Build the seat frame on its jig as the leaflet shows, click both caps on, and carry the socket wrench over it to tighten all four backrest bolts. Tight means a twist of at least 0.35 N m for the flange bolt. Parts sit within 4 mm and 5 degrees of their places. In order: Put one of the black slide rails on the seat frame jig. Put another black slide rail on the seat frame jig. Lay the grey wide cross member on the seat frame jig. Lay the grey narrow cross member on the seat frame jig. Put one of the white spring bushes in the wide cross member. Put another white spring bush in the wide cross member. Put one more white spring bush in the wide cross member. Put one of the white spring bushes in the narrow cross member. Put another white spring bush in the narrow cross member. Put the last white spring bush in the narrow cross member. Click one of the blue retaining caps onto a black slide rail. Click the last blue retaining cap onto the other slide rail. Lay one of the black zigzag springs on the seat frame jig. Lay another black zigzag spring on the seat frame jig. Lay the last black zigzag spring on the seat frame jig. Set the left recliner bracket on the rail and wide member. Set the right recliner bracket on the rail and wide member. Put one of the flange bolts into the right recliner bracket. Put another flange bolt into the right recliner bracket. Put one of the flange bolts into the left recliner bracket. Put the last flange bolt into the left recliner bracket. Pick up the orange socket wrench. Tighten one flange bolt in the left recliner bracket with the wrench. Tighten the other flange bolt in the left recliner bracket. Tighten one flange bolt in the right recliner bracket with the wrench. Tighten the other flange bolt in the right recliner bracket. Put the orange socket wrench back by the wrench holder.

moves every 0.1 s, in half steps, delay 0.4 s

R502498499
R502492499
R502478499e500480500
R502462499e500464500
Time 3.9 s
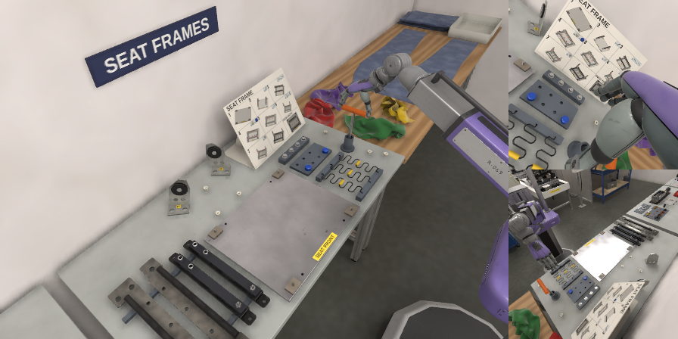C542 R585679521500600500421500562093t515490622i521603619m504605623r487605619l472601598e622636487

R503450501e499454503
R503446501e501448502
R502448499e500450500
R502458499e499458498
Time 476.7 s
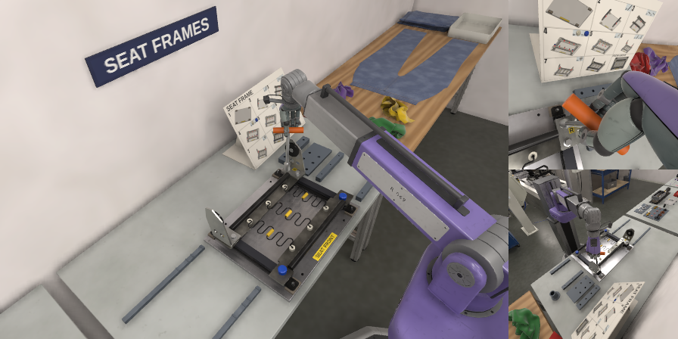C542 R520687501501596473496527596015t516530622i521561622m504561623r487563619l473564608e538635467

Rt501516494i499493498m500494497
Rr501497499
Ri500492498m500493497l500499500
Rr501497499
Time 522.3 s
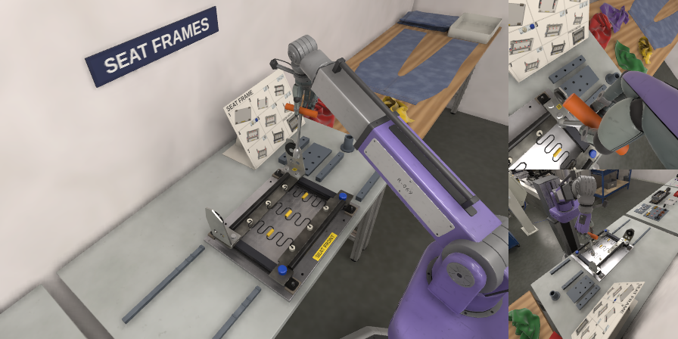C542 R530659491486594469540534585011t516533622i521559622m504560623r488558619l472558608e544610463

R560524588515506494500
R567532584511506496500
R574538576510506497500
R576540572507506496500
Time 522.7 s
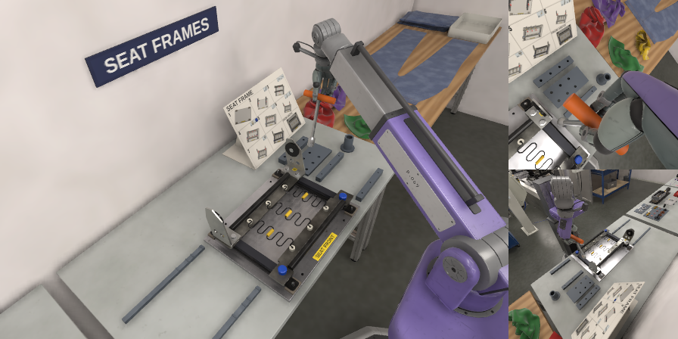C542 R548655506481592465542540581011t516533622i521559622m504560623r488558619l472558608e559607478

R579544569505506497500
R578544567504506498500
R581546565503506496500
R581546565503506496500
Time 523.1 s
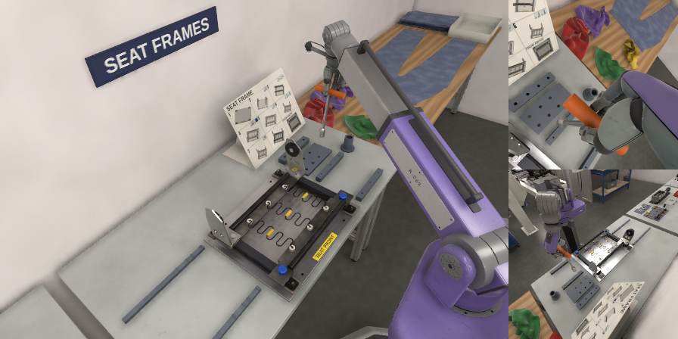C542 R561661524482595473547532582011t516533622i521559622m504560623r488558619l472558608e568612490

R578546562
R572544561502504499500
R558538548501504497500
R543528536
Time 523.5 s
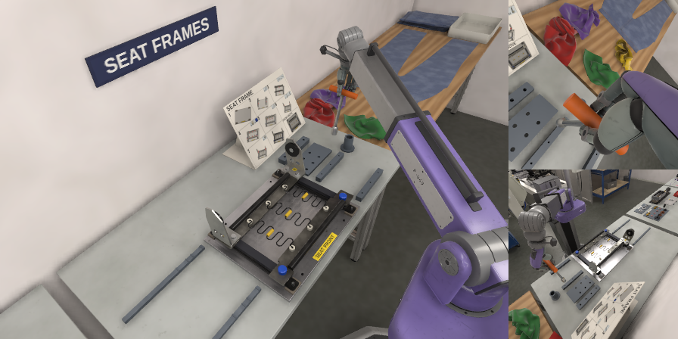C542 R577671538483595475551530581011t515533622i521559622m504559623r488558619l472558608e580621502

R521514518
R508502507m500495498r500498500
R501496497
hold
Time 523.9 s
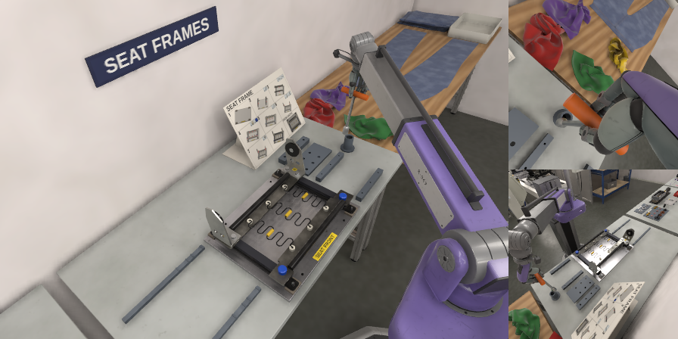C542 R590679549483595476553530579011t515533622i521559622m504559623r488558619l472558608e591628514

Rr501496499
hold
hold
R498494496
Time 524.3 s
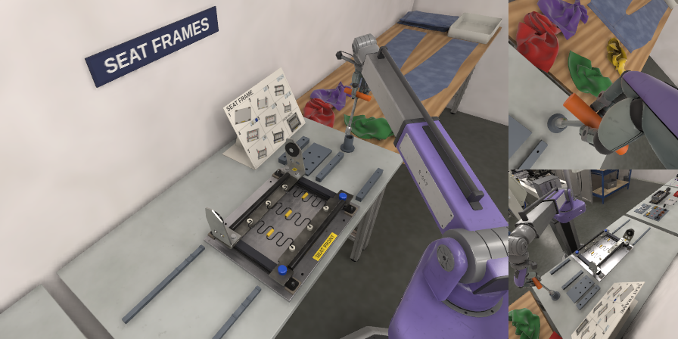C542 R594683553484596476554529579011t515533622i521559622m504559623r487558620l472558608e594631516

hold
hold
hold
R502500499
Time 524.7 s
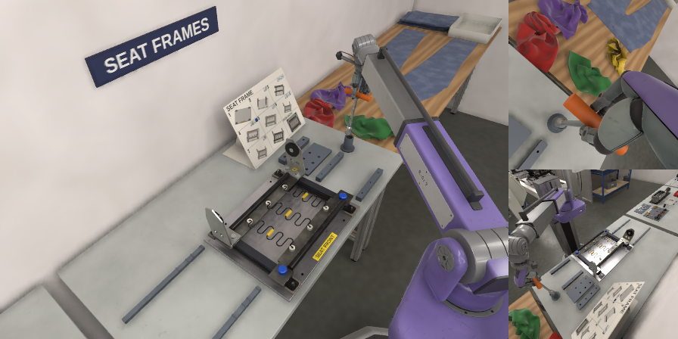C542 R594683553484596476554529579011t515533622i521559622m504559623r488558620l472557608e593631516

R504504498501500497500
R504506498500500496500
R504504498499498494500
R504504498
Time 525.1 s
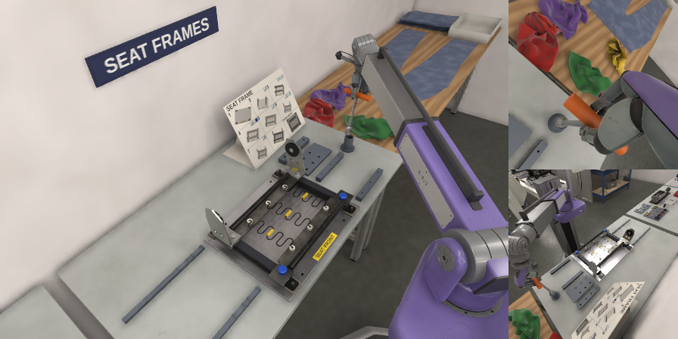C542 R593683553484596476554529579011t515533622i521559622m504559623r488558620l472557608e593631516

R504504498498498496500
R504502498
hold
hold
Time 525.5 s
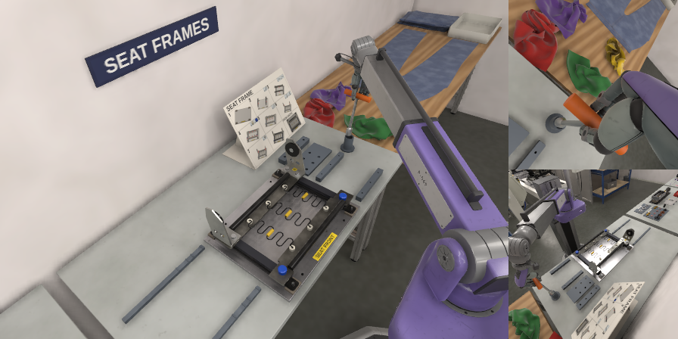C542 R594684553486596476554528579011t515533622i521559622m504559623r488558620l472557608e592632516

hold
R499498498
R498500496499502498500
R500502496
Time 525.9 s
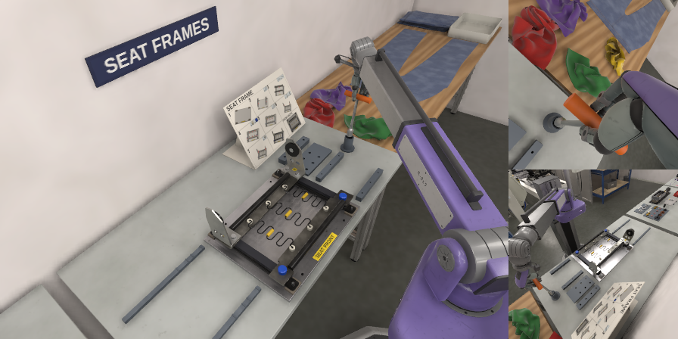C542 R595685553488596475554528580011t515533622i521559622m504559623r488558620l472557608e592633517

R500504496
R501506497
R499506498
R501506497
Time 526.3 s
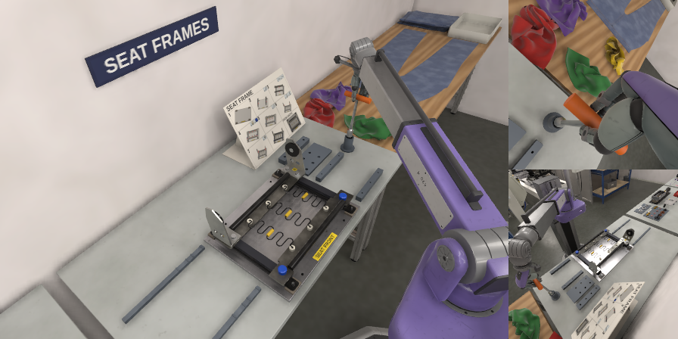C542 R594686553489596475554527579011t515533622i521559622m504559623r488558620l472557608e592633517

R501506497
R501504497
hold
hold
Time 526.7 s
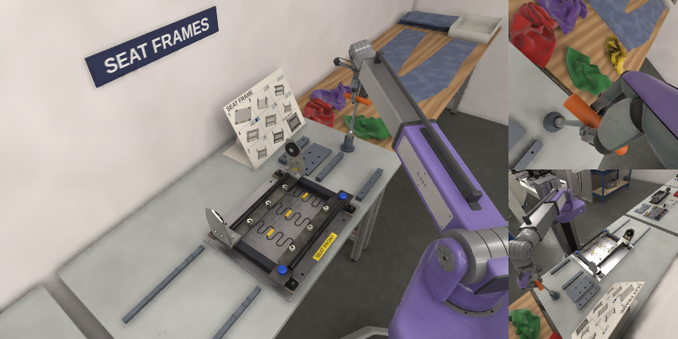C542 R594688553489596475555527579011t515533622i521559622m504559623r488558620l472557608e592635517

hold
R497512499501498497500
R496528500500498496500
R494540501
R497540499499500498500
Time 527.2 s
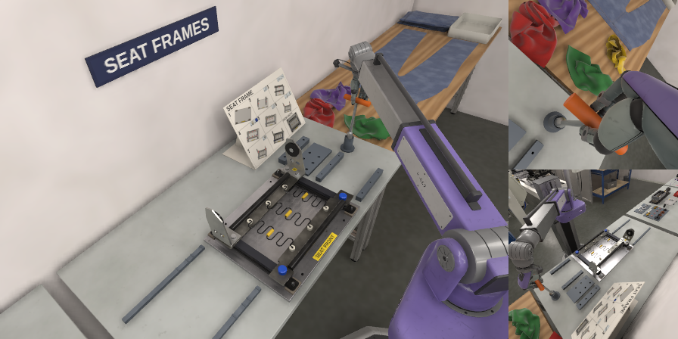C542 R594690553489596475555527579011t515533622i521559622m504559623r488558620l472557608e592637517

R499536498
R501530497i500494499
R501516497
hold
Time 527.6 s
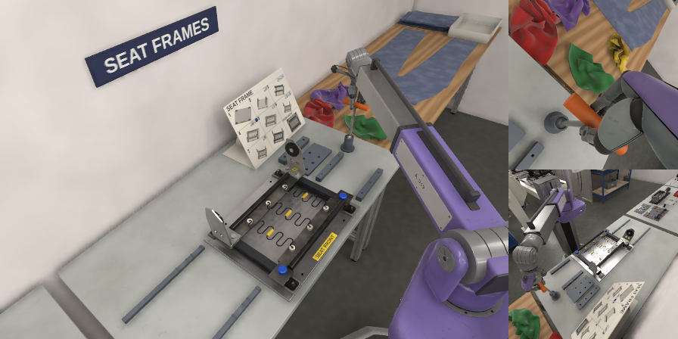C542 R593696554491596474554527580011t515533622i521559622m504559623r488558620l472557608e590641517

hold
Rt500513495i499496499m500496498r500497499
Rt500504499i500499500m500499500r500499500
R499494498t500499500i500501500m500501500r500501500
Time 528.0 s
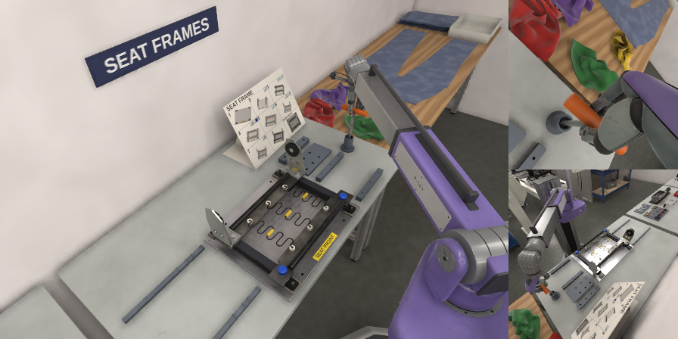C542 R594702553491596474554527579011t515533622i521559622m504559623r488558620l472557608e590647517

R499492498l500501500
R501486497t500499500i500501500m500501500r500501500l500502500
R501478497m500501500r500501500
R501468497t500499499i500502500m500503499r500503499l500504500
R499464498t500496498i500507500m500507499r500508499l500508500
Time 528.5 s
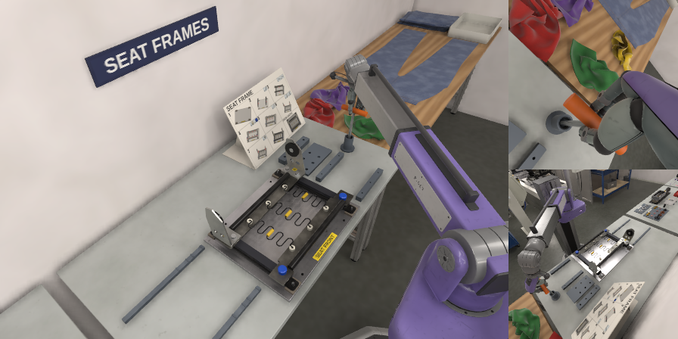C542 R593702553491596474554527579014t516531622i521561622m504560623r488559620l472557608e590647517

R501474497t500492499i500511500m500511500r500509499l500511500
Rt500491500i500511500m500511501r500511500l500510500
Rt500495500i500506500r500508500l500511499
Rm500503500
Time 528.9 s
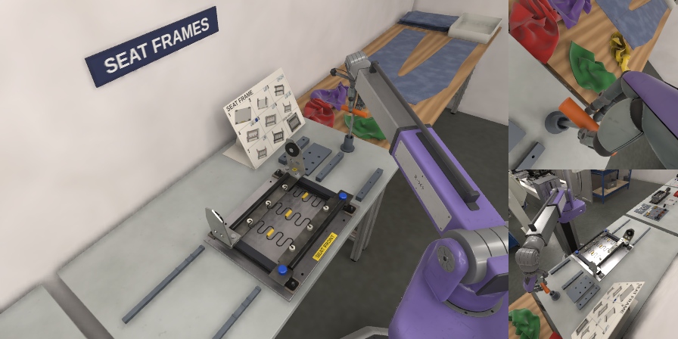C542 R593698553491596474555527580019t515528623i521563623m504562623r488561620l472560608e590644517

hold
Rl500501500
R501490497t500498501i500502500m500502500r500502500l500502500
R500468496t500495501i500505500m500505500r500506500l500505499
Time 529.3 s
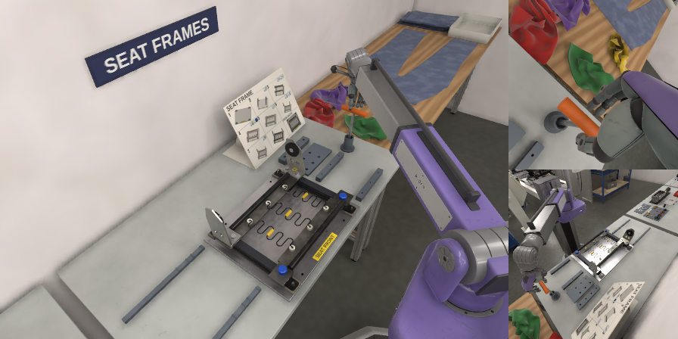C542 R593695553491596474554527579038t515521622i521574623m504574623r488573620l473572608e590642517

R500442484t500492500i500509500m500508500r500509500l500508498
R504426457t500489500i500511500m500510500r500511500l500509498
R509428429t500488500i500511500m500511500r500511500l500509497
R512446409l499507498
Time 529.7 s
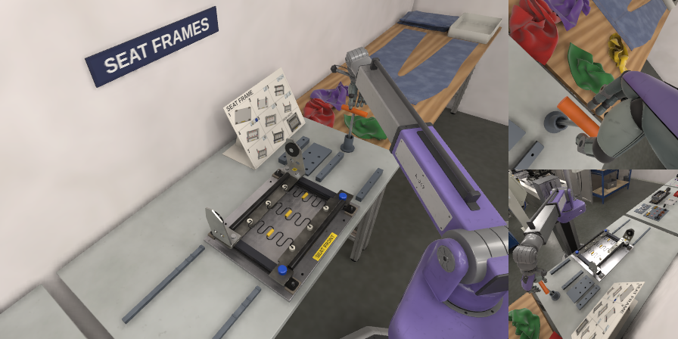C542 R594694553491596474555527579040t515520622i521575623m504575623r488575620l473577607e590641517

R510468406
R508484418
R506492440
R503496469
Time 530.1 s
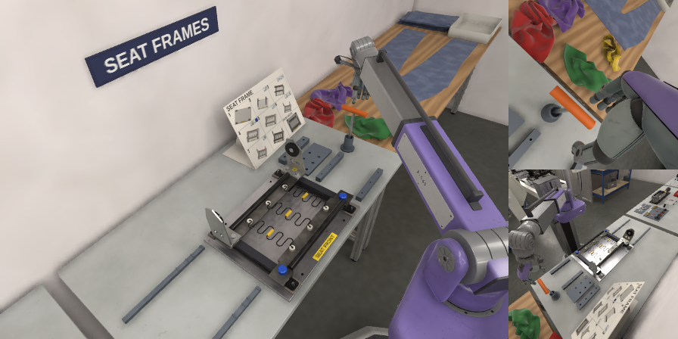C542 R595681544491596474555526580065t515508622i522588623m504587623r488588620l473588605e591631510

hold
R502498499
hold
hold
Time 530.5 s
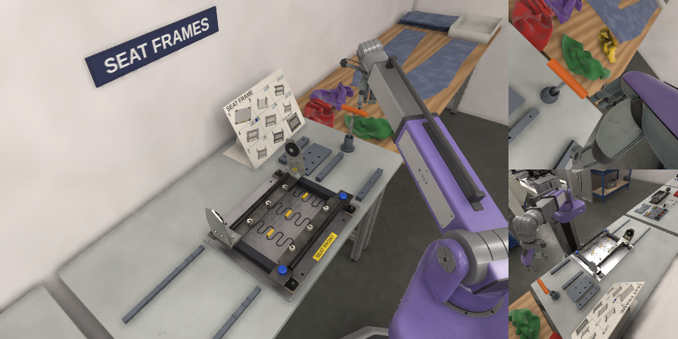C542 R596678529491596475555526580070t515505622i522590623m504590623r488590620l472591604e592627494

hold
hold
R500500500
hold
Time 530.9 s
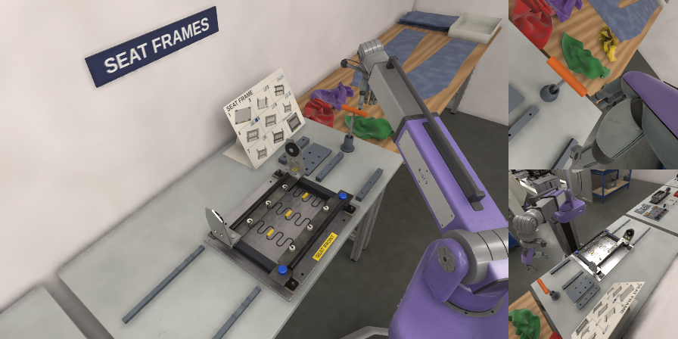C542 R596678528491596474554527580070t515505622i522590623m504590623r488590620l472591604e593627493

hold
hold
hold
hold
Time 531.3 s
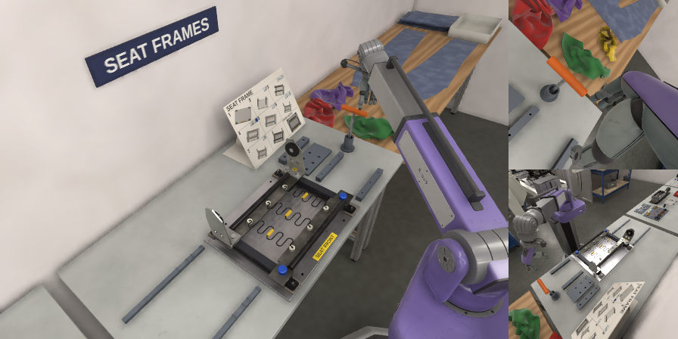C542 R596678529491596474554527579070t515505622i522590623m504590623r488590620l472591604e593627493

hold
hold
hold
hold
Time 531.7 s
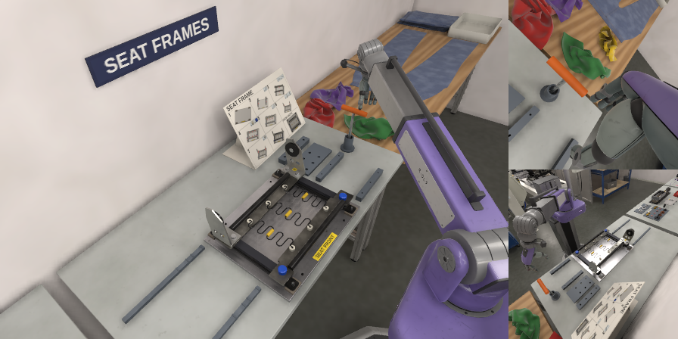C542 R596678529491596474554527579070t515505622i522590623m504590623r488590620l472591604e593627493

done
